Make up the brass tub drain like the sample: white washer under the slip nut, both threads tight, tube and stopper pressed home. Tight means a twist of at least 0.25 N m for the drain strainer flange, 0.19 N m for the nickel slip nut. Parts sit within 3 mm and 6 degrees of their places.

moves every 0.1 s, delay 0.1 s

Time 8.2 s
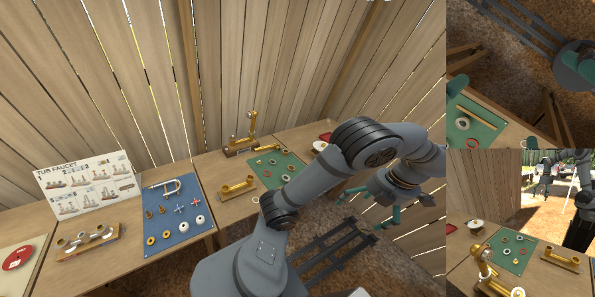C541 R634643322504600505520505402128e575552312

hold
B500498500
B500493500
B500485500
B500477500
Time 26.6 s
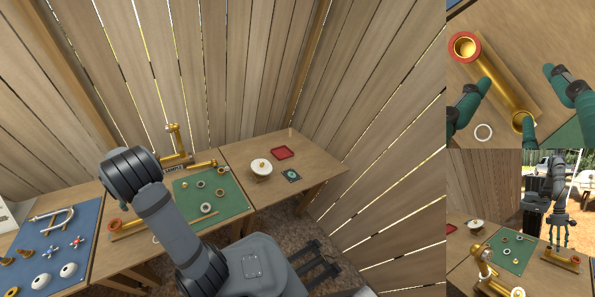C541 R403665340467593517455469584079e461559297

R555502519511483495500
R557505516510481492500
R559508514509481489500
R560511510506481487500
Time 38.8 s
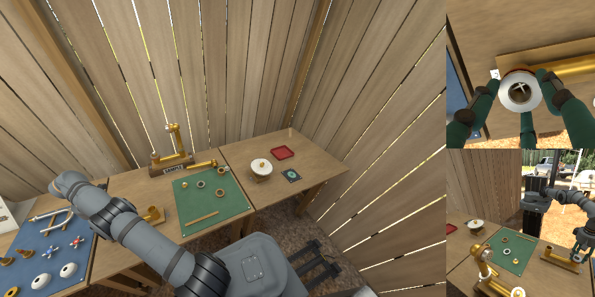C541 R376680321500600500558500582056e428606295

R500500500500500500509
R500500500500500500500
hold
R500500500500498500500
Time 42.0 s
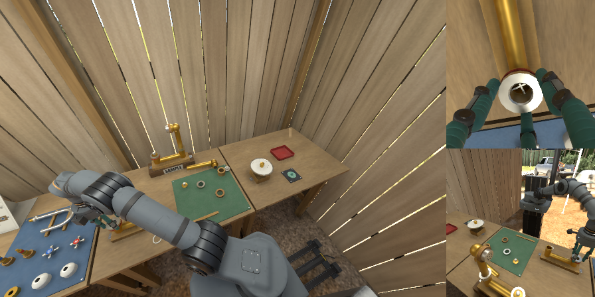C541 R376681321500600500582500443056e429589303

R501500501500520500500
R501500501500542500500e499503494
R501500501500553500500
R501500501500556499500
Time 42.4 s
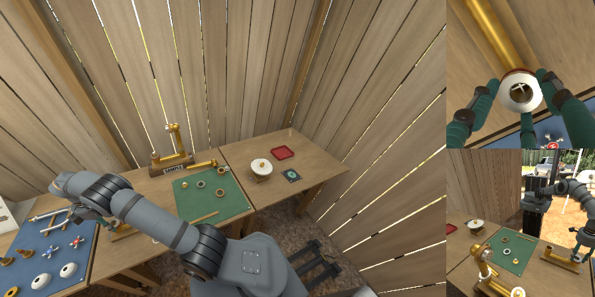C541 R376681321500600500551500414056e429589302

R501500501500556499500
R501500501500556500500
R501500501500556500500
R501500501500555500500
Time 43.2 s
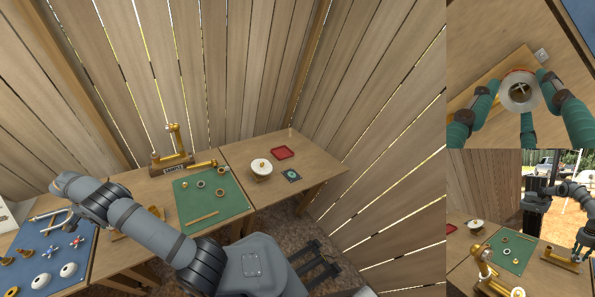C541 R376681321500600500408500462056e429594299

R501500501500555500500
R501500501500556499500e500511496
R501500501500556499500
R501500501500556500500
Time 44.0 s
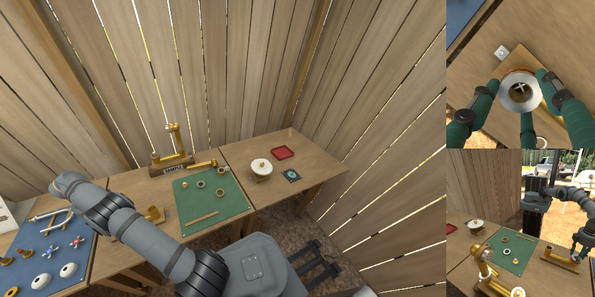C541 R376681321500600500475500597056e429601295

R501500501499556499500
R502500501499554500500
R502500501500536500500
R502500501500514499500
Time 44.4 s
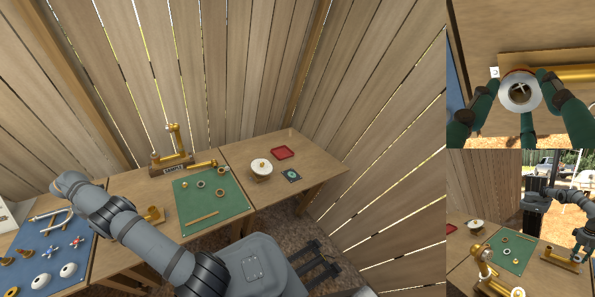C541 R376681321500600500553501585056e429605295

hold
hold
R501500500500500500500
hold
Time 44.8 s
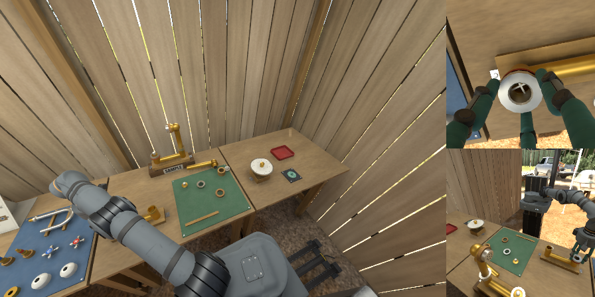C541 R376681321500600499558500581056e429606295

hold
hold
R500500500500500500500
hold
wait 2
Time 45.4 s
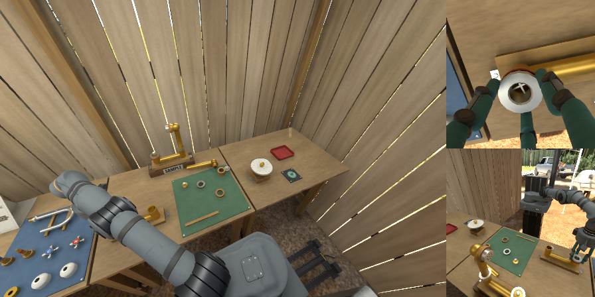C541 R376681321500600499559501581056e428606295

hold
R500500500500500500509
hold
hold
hold
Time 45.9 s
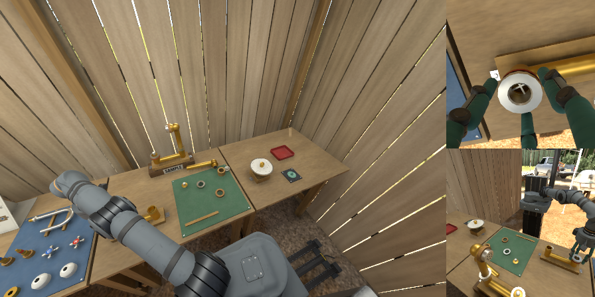C541 R376681321500600499559501581065e428606295

R500500499501487500500
R501500500501465500500
R501500500501449500500
R500499501501445500500
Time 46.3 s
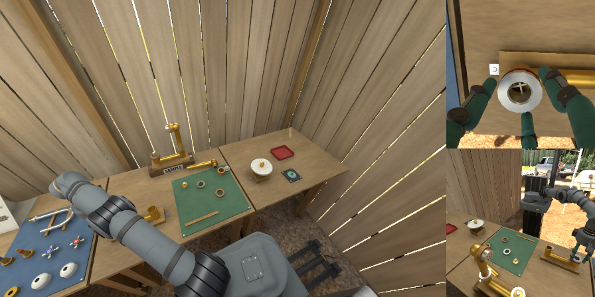C541 R376681322500600500527500596065e428604295

R500500500500445500500
R500500500500444500500
R500500500500444500500e500494502
R500499500500445500500
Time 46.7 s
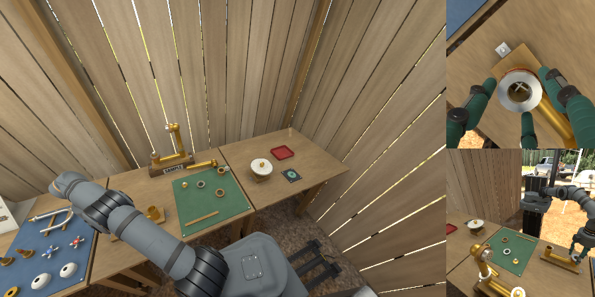C541 R376681321500600500445500583065e428599296

R500500501500445501500
R500500500500444501500
R500500501500445500500
R499499500500445500500
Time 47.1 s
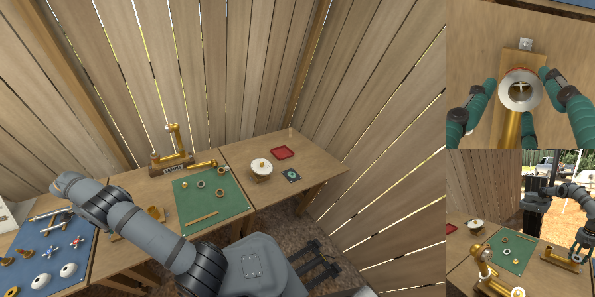C541 R376681321500600500401500513065e428596297

R500500500500445500500
R500500500500445501500e501495502
R500500500500445500500
R500500500500444500500
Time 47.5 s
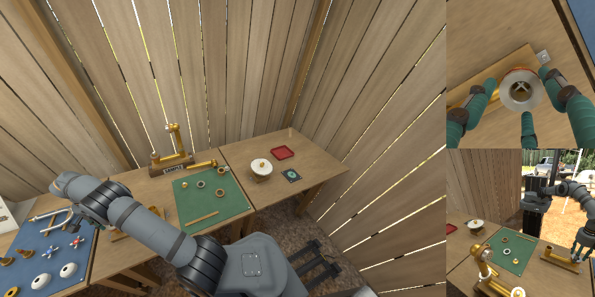C541 R376681321500600500425500434065e428593299

R500500501500445500500
R500500501500445500500
R500500499500444500500
R501500499500444500500
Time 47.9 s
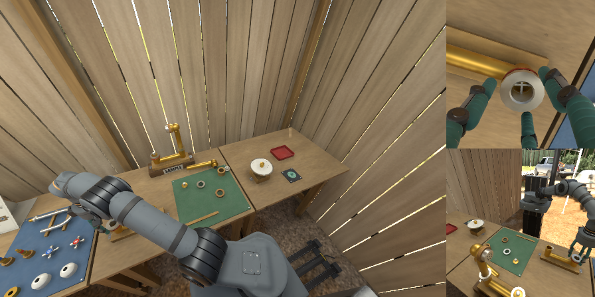C541 R376681322500600500501500400065e428591301

R500500500500445501500
R500500500500445500500
R500500500500455500489
R500500500500478500500
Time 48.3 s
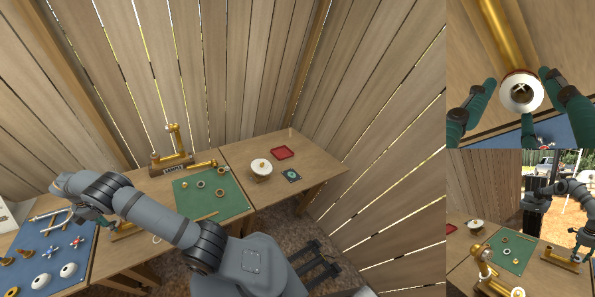C541 R376681321500600500575500434065e429589303

hold
hold
hold
hold
R501500501500511500500e499502496
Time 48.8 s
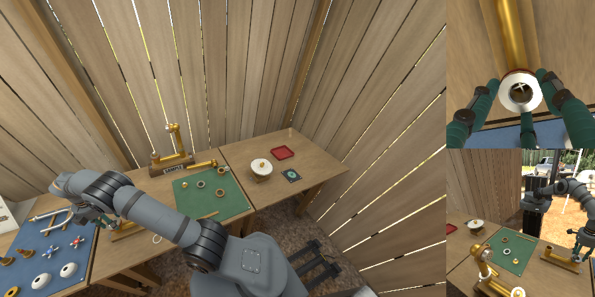C541 R376681321500600500582500443056e429589304

R501500501500533500500
R501500501500550499500
R501500501499556499500
R501500501500556500500
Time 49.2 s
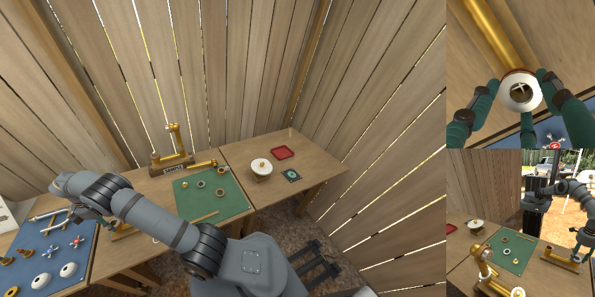C541 R376681322500600500549500413056e429589302

R501500501500556500500
R501500501500555500500
R501500501500556500500e499506494
R501500501500556500500
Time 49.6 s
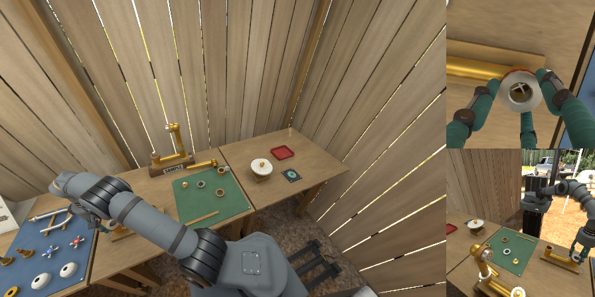C541 R376681321500600500467500406056e429590301

R501500501500555500500
R501500501499555499500
R501500501499556499500
R501500501500556500500e501508494
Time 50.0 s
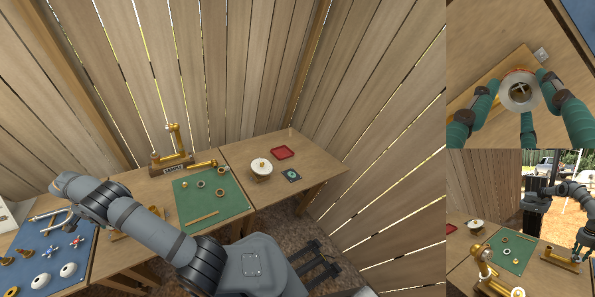C541 R376681321500600500407500463056e428593299

R501500501501555500500
R501500501500555500500
R501500501500556500500
R501500501500555499500
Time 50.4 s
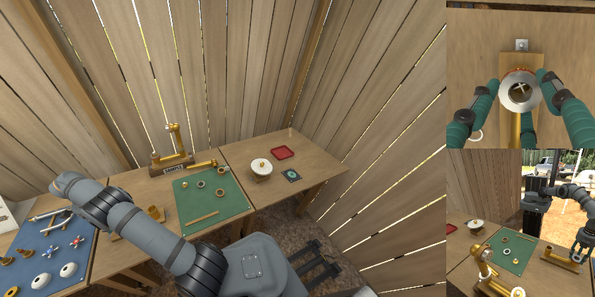C541 R376681321500600500412500547056e429597297

R501500501500555499500e499513497
R501500501500556500500
R501500501500556500500
R501500501499555499500
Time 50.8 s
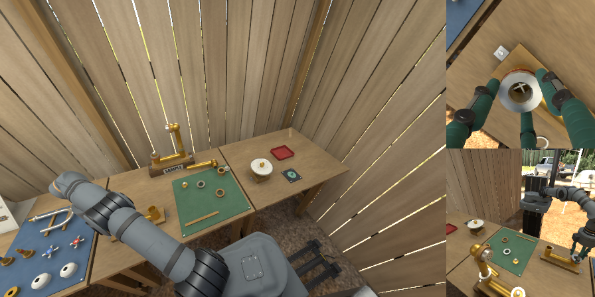C541 R376681321500600500467500594056e429601295

R501500501499555499500
R501500501500545500500
R501500501500522500500
R501500501500505499500
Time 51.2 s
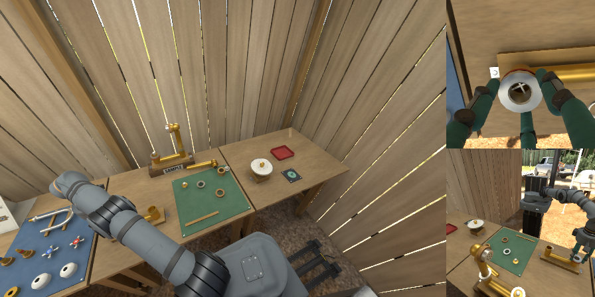C541 R376681321500600500554500584056e429605295

hold
hold
R501500501501500500509
hold
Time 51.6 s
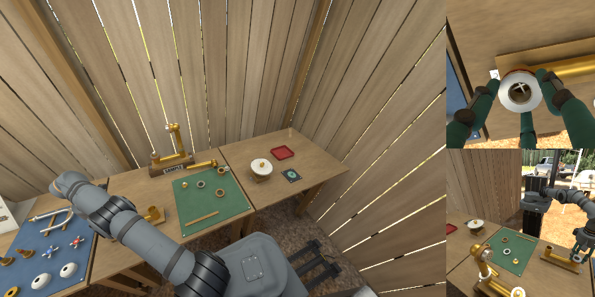C541 R376681321500600500558500582056e428605295

R501500500500499500500
hold
R499500499500489500500
R500500499500467500500
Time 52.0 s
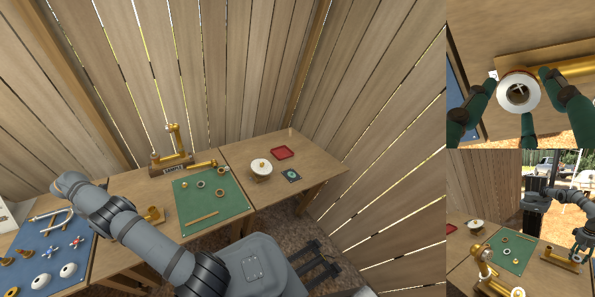C541 R376681322500600500558500582065e428605295

R500500500500450500500e501493501
R500500500500444500500
R499500500501444500500
R500500500500445501500
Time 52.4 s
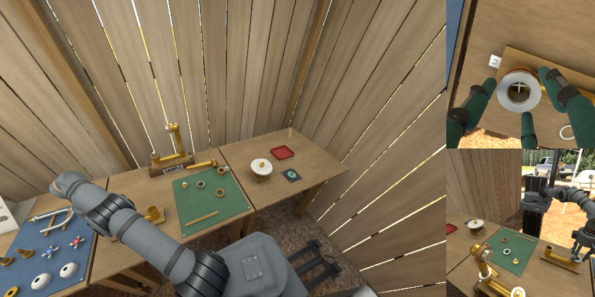C541 R376681321501600500495500600065e428602296

R500500500500445501500
R500499501500445500500e500494503
R500499500500445500500
R500500500500444500500
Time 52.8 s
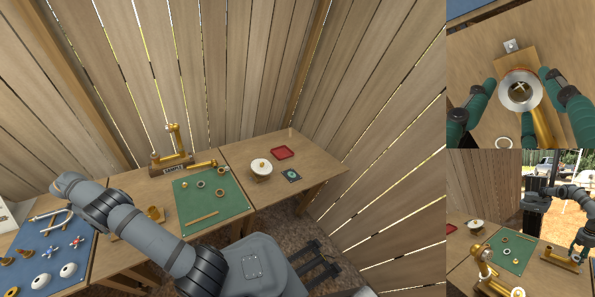C541 R376681321500600500422500562065e428598297

R500500500500444500500
R500500500500445501500
R500500500500445501500
R500500500500444500500
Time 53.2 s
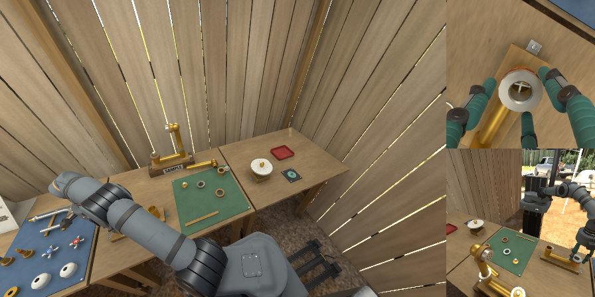C541 R376681321500600500402500481065e428594298

R500500501500445500500e500498503
R500500501500445500500
R500500499500445500500
R500500499500445500500
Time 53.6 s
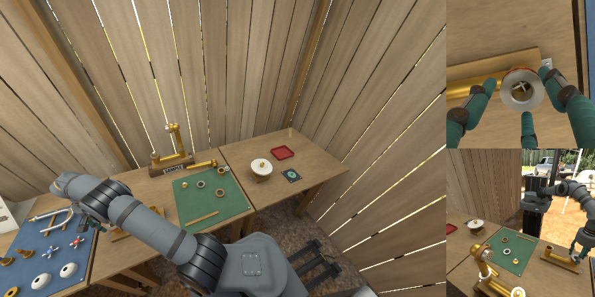C541 R376681322500600500450500413065e428592300

R500500501500445500500
R500500500500445500500
R500500500500444501500
R500500500500444500500
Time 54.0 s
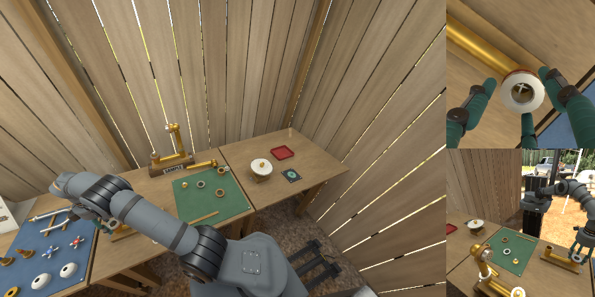C541 R376681321500600500532500405065e428590302

R500499500500456500489
R500500500500478500500
hold
hold
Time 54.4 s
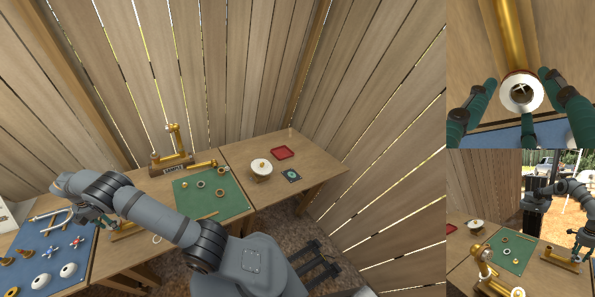C541 R376681321500600500582500443061e429589304

hold
hold
hold
hold
R501500501500523500500
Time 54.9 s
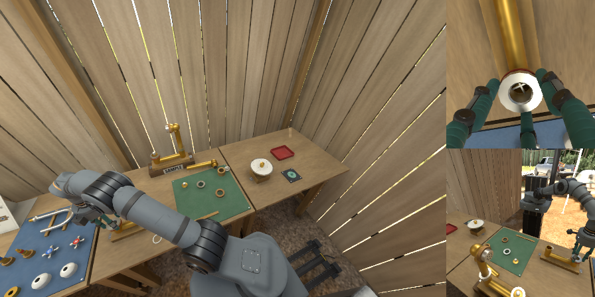C541 R376681321500600500582500443056e429589304

R501500501500546500500e498503494
R501500501499553500500
R501500501500554499500
R501500501500553499500
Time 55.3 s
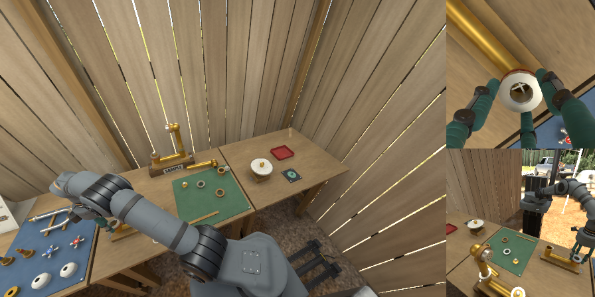C541 R376681322500600500531500405056e429589302

R501500501500553500500
R501500501500553500500
R501500501499553500500
R501500501499553500500e500508495
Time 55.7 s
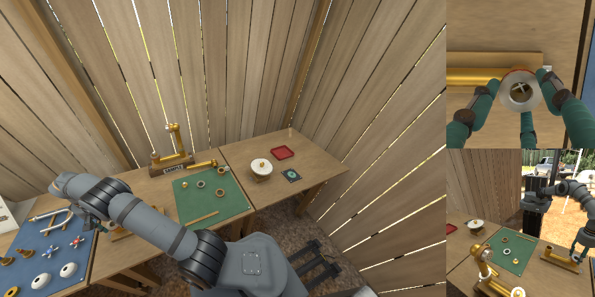C541 R376681321500600500452500413056e428591300

R501500501500553500500
R501500501500553500500
R501500501500553499500
R501500501500553499500
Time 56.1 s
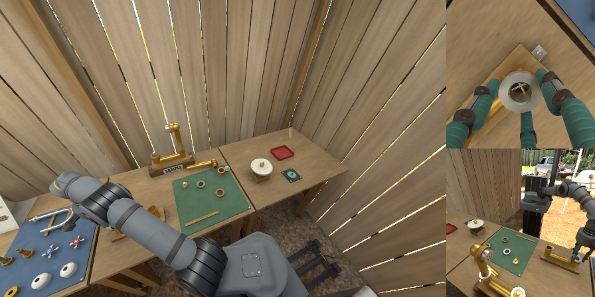C541 R376681321500600500403500476056e428594299

R501500501500553500500
R501500501500553500500
R501500501500551500492e500510496
R501501501500541500500
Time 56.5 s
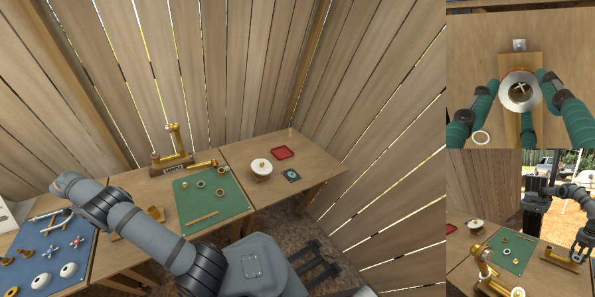C541 R376681321500600500416500554056e428596297

R501501501500531499500
R501501501500527499500
R501501501500525500500
R501501501500519500500
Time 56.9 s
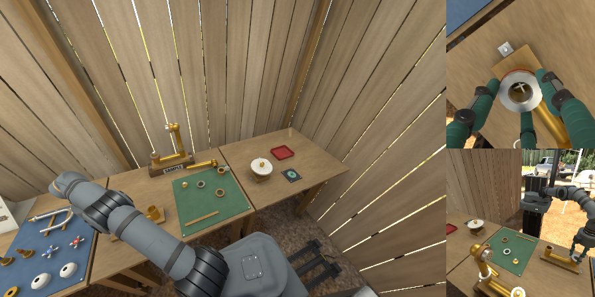C541 R376681321500600500451500587056e428599296

R501501501500513500500
R501501501500511500500
R501501501500510500500
R501501501500510500500
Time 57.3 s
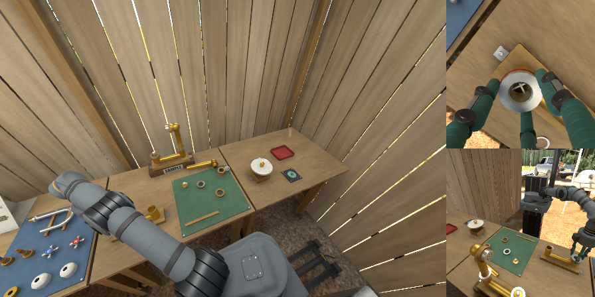C541 R376681321500600500470500595055e428600296

R501501501500510500500
R501501501500510500500
R501501501500510500500
R501501501500511500500
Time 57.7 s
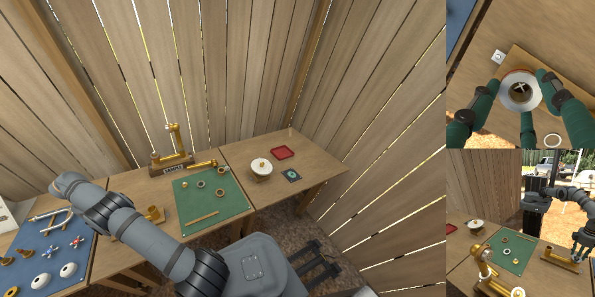C541 R376681321500600500485500599055e428601296

R501501501500511500500
R501501501500511500500
R501501501500511500500
R501501501500509500500
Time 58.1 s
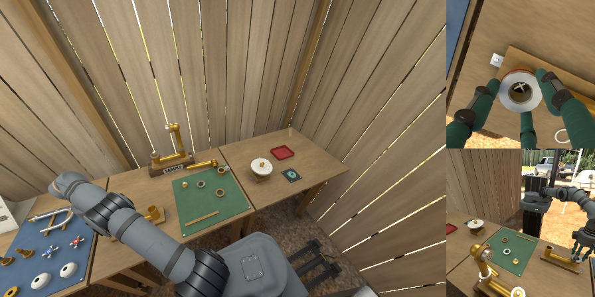C541 R376681321500600500500500600056e428601295

R501501501500506500500
R501501501500505500500
R501501501500505500500
R501501501500505500500
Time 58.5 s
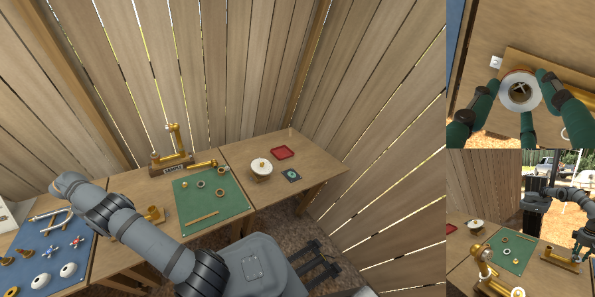C541 R376681321500600500508500600055e428602295

R501501501500505500500
R501501501500505500500
R500500500500499500500
hold
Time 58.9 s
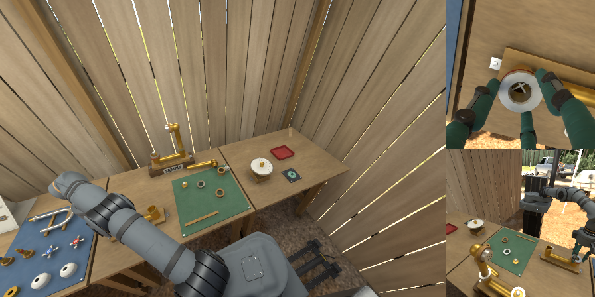C541 R376681321500600500512500599056e429602295

hold
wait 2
R500500500500498500514
hold
hold
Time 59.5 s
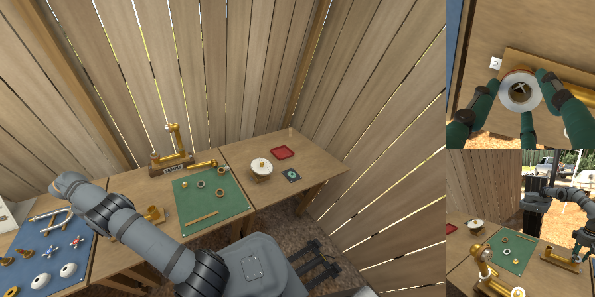C541 R376681321500600500511500599058e428602295

hold
hold
R500500500
R500496500
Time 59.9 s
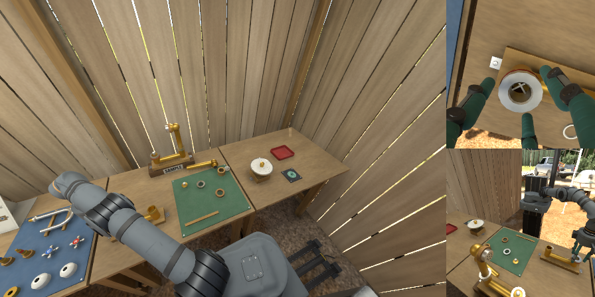C541 R376681321500600500510500600070e428602295

R500487500
R500483500
R500489500e501486503
Re501484504
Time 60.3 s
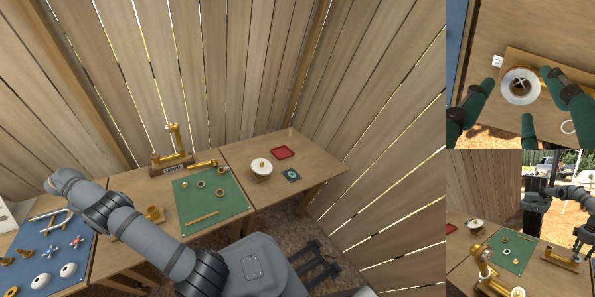C541 R375676321500600500510500600070e429599295

Re501485505
Re501486506
Re501488506
R501493506501502503475e505483505
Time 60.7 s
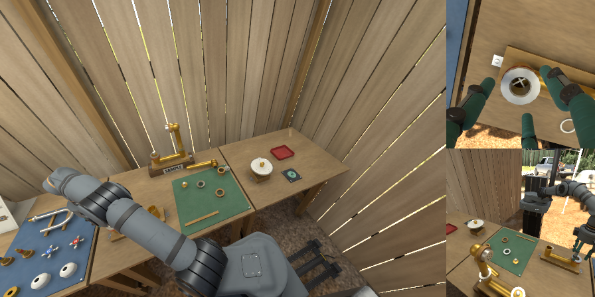C541 R376676321500600500510500600070e429592298

R503481518502503507500e516473505
R506475527503504511500e524469503
R508479529505504514500
R509487526506504515500
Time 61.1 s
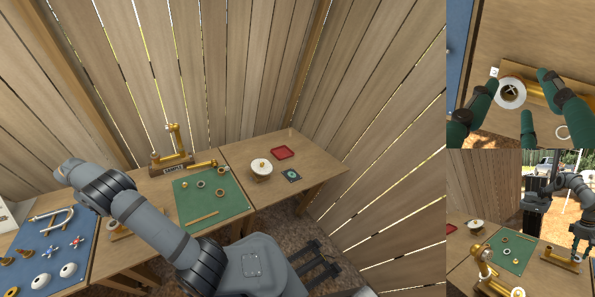C541 R377668330487599504515497599055e435582299

R509491525506505515500
R510492527507505515500
R512493528507505515500
R515494528507506515500
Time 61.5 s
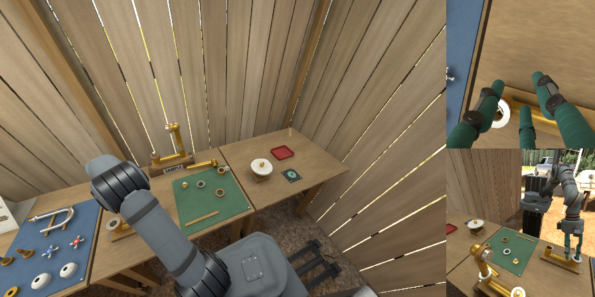C541 R381665340467594513522494597045e448572297

R518495530508507515500
R524497536507508513500
R534500543504511509500
R540504546502513505500
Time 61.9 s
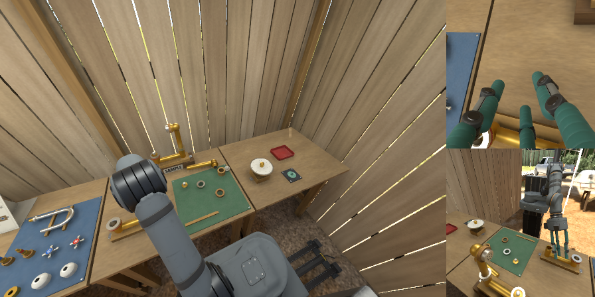C541 R391663356449581528536490593045e459570297

R543507545500513501500
R544511540496513497500
R543514535491512491500e503492534
R540517529487510486500e497494542
